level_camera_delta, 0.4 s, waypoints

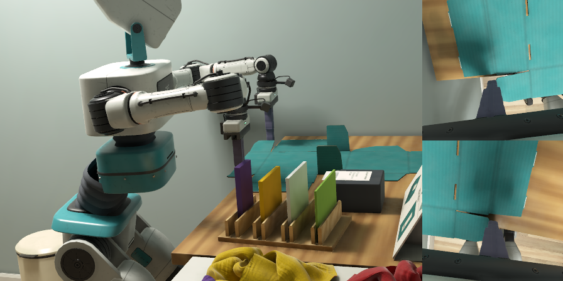R 41 523 1788, 0 100 -1, -27 -1 -96, 0. L 166 522 2220, 0 100 1, -28 1 -96, 0. Base. Camera 552, -2 23 97, 100 8 0

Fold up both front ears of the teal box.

R507459525506500498500 L493460474495500502500 B500500500
